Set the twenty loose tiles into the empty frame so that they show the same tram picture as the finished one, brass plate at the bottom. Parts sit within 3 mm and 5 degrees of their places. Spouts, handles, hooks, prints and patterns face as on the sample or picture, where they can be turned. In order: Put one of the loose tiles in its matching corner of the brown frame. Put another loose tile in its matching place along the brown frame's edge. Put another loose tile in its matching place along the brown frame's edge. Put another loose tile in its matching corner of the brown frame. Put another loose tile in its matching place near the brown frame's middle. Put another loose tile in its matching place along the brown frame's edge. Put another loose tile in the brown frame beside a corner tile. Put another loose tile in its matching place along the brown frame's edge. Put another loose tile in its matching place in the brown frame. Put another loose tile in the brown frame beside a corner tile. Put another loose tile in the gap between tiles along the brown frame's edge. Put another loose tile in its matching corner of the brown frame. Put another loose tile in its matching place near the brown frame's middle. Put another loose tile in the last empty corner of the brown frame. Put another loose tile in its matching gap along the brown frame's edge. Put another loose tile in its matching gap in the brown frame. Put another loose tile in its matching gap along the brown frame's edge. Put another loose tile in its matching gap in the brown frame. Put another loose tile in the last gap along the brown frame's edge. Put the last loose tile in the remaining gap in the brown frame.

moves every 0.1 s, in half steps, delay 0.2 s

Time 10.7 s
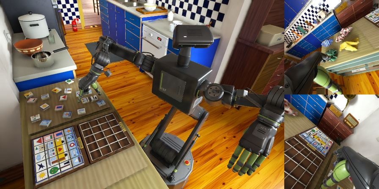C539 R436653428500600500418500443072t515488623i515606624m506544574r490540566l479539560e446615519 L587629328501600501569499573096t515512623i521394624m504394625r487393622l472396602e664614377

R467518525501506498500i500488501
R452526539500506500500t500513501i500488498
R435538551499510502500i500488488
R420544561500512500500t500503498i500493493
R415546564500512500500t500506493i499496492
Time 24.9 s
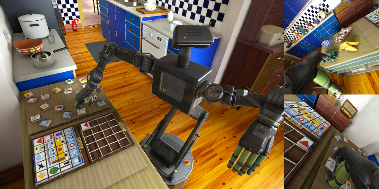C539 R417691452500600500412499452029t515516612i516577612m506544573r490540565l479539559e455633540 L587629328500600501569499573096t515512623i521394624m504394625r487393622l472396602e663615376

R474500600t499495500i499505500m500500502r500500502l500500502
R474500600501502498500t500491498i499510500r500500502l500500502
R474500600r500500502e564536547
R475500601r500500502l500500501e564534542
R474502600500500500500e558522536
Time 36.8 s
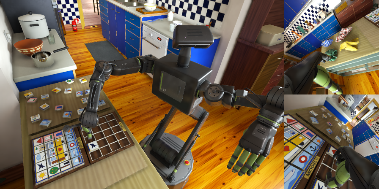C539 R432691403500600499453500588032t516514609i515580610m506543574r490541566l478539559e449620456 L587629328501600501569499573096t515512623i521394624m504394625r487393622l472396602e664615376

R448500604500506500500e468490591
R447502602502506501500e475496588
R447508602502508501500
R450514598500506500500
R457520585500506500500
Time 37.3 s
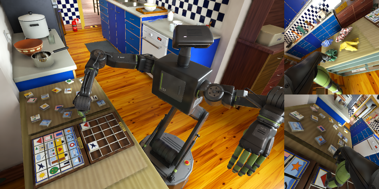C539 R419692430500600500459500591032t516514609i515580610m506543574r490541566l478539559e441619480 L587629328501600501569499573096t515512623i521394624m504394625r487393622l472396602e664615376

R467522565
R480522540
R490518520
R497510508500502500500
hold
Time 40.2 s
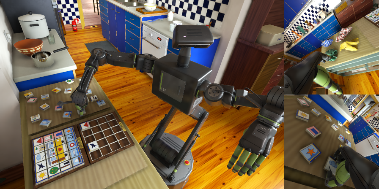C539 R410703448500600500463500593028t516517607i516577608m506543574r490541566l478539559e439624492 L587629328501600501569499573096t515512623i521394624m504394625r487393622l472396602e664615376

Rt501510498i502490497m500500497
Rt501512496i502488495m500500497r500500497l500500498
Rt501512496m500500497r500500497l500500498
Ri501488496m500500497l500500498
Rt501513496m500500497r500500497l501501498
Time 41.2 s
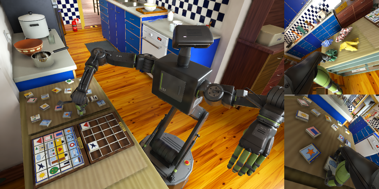C539 R410701448500600500462500593026t517519607i516576608m506544565r491541558l479541552e440623492 L587629328501600501569499573096t515512623i521394624m504394625r487393622l472396602e664615376

R516458472500474500500
R520468463500466500500
R521480458500464500500r500501499
R521490458500464500500e503486482
R521496461500462500500e503486482
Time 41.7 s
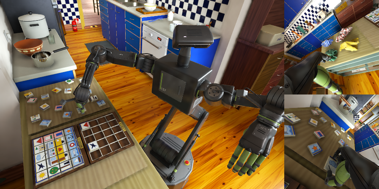C539 R414692440500600500441500580026t517519607i516576608m506544563r490542556l479542551e440619491 L587629328501600501569499573096t515512623i521394624m504394625r487393622l472396602e664615376

R521498461500462500500
R522498459500464500500
R521500458500464500500
R521500458498464499500
R521498461498464499500
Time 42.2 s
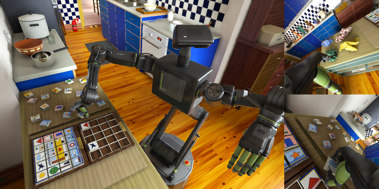C539 R420691429500600501417499556026t517519607i516576608m506544563r490543556l479542551e441617486 L587629328501600501569499573096t515512623i521394624m504394625r487393622l472396602e664615376

R521498461499464502500
R521498458499462502500e505490484
R521498458498462499500
R521498461498464499500
R521498461500464500500
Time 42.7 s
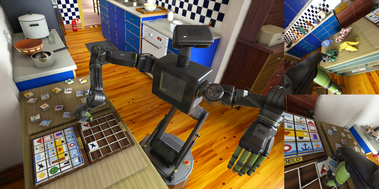C539 R426692417500600500403500524026t517519607i516576608m506544563r490543556l479542551e442615483 L587629328501600501569499573096t515512623i521394624m504394625r487393622l472396602e664615376

R520498460500464500500
R520498460498464499500
R521498461498464499500
R521500461499462502500e504494488
R521502461499462502500
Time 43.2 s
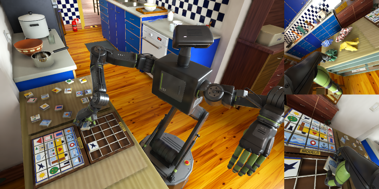C539 R431691406500600500400500491026t517519607i516576608m506544563r490543556l479542551e442616480 L587629328501600501569499573096t515512623i521394624m504394625r487393622l472396602e664615376

R521504461500464500500
R520506460498466499500
R518510466498470499500
R512512474498474499500
R507512483500482500500
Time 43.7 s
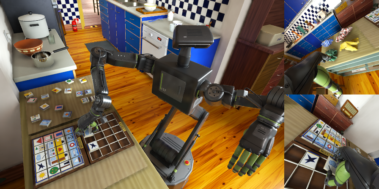C539 R437693395500600500409500459026t517519607i516576608m506544563r490543556l479542551e443616476 L587629328501600501569499573096t515512623i521394624m504394625r487393622l472396602e664615376

R506510492500490500500
R504506498
hold
hold
hold
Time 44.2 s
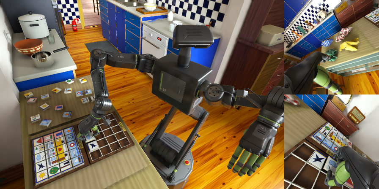C539 R439696392500600500413500451026t517519607i516576608m506544563r490543556l479542551e443618474 L587629328501600501569499573096t515512623i521394624m504394625r487393622l472396602e664615376

hold
R498498503
hold
R498498503
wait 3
Rt499512496m500501500
hold
hold
R502504504500498500500
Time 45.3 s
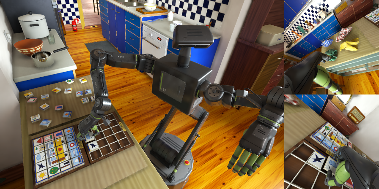C539 R438696392500600500413500451027t516519607i516576608m506545563r490543556l479542551e443618475 L587629328501600501569499573096t515512623i521394624m504394625r487393622l472396602e664615376

R504510505500496500500
R502512504
R500512503e501502496
R499512502e501500496
R499510502t500509497i502491497
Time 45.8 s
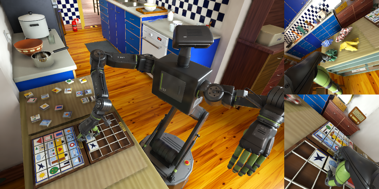C539 R439699393500600501414500450027t516519607i516576608m506545563r490543556l479542551e442619474 L587629328501600501569499573096t515512623i521394624m504394625r487393622l472396602e664615376

Rt500503499i501497499
Rt500499500i500501500
Rt500497502i499503501
Rt499496503i499503502
Rt499497502
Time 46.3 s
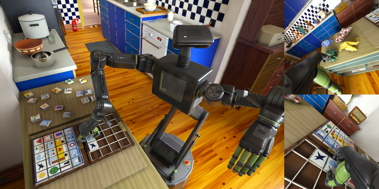C539 R439700393500600500414500450029t516517608i516578608m506545563r490543556l479542551e442619474 L587629328501600501569499573096t515512623i521394624m504394625r487393622l472396602e664615376

Rm500499502r500499501l500499501
Rm500499505r500497503l501498503
Rt500500499m500499505
Rr500500502
Rr500500501l500500501
Rr500501501l500500501
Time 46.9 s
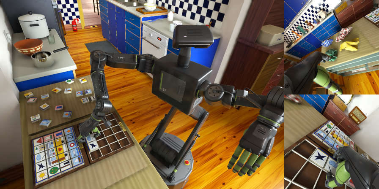C539 R439700393500600501414500450032t515514609i516580610m506544568r490540559l479540554e442619474 L587629328501600501569499573096t515512623i521394624m504394625r487393622l472396602e664615376

Rr500500501l500500501
R500496503r500501501
R500490503
R499480504m500500502r500500502l500500502
R495470521500508500500m500499504
R488464540500518500500m500499504r500499503l500500503
R482468561498528499500m500500503l501499502
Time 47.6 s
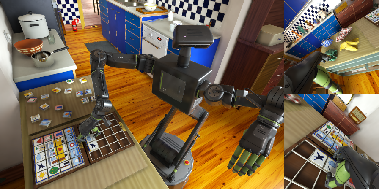C539 R439697393500600501413500450032t515514609i516580610m506544569r490541562l478540556e442618476 L587629328501600501569499573096t515512623i521394624m504394625r487393622l472396602e664615376

R479478576498534499500m500500502r500500502l500500502e495486551
R477488582500536500500r500500502e495490554
R477494582502536501500m500500501l500500501e497496548
R478498583502538501500e496502552
R477498582500538500500e496516556
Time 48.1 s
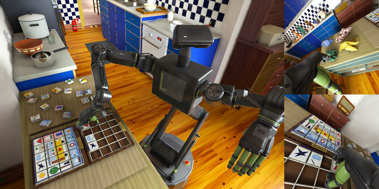C539 R433692411500600500403500476032t515514609i516580610m506543574r490540565l478539559e441615489 L587629328501600501569499573096t515512623i521394624m504394625r487393622l472396602e664615376

R475500584501536498500e497524558
R475502584501536498500e500522557
R477500582500536500500
R477500582502536501500
R477498582503538500500
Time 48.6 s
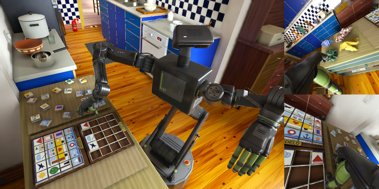C539 R427691433500600499401500511032t515514609i516580610m506543574r490540566l479539559e441620505 L587629328501600501569499573096t515512623i521394624m504394625r487393622l472396602e664615376

R478498581501538498500
R476500579500536500500
R475500581500536500500
R477500582502536501500e518510550
R477500582502536501500
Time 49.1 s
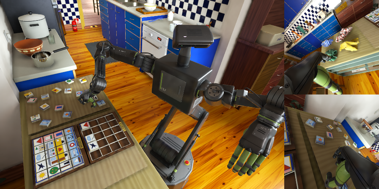C539 R421691455500600499410500543032t515514609i516580610m506543574r490540566l479539559e445624520 L587629328500600501569499573096t515512623i521394624m504394625r487393622l472396602e664615376

R476500579500538500500
R475500581501538498500
R475502581501536498500
R478504581500536500500
R478510581502538501500
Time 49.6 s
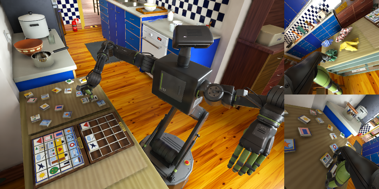C539 R415691477500600500430500571032t515514609i516580610m506543574r490540566l479539559e450629533 L587628328500600501569499573096t515512623i521394624m504394625r487393622l472396602e663615376

R477514578503536500500
R480518567503530500500
R482522554500524500500
R489522534500516500500
R495518516502508501500
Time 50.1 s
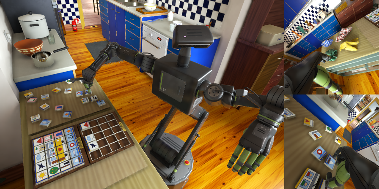C539 R409695497500600500455500589032t515514609i516580610m506543574r490540566l479539559e456633541 L587628329501600501569499573096t515512623i521394624m504394625r487393622l472396602e663615376

R496510505502504501500
hold
hold
R501498498
hold
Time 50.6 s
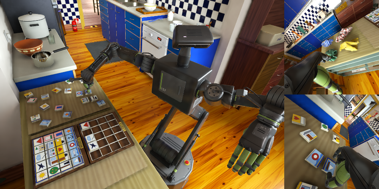C539 R408698501500600500461500592032t515514609i516580610m506543574r490540566l479539559e456634541 L587628328501600501569499573096t515512623i521394624m504394625r487393622l472396602e663615376

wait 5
R501500496
hold
hold
hold
R498508499
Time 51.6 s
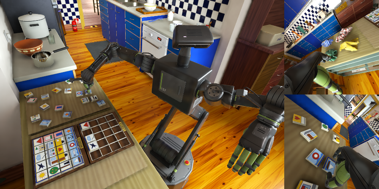C539 R408698500500600500461500592032t515514609i516580610m506543574r490540566l479539559e456634541 L587629328501600501569499573096t515512623i521394624m504394625r487393622l472396602e663615376

R498516499500502500500
R498518499
R498514499
R498508499
hold
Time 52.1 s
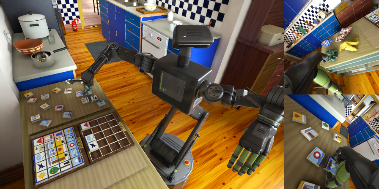C539 R408702500500600500462500592032t515514609i516580610m506543574r490540566l479539559e455633540 L587628328501600501569499573096t515512623i521394624m504394625r487393622l472396602e663615376

R500500500
Rt501504498i500495498
Rt501505498
Rt501504498
Rt500501500i500501500
Rt500505500i501496499m500500498r500500498l500500498
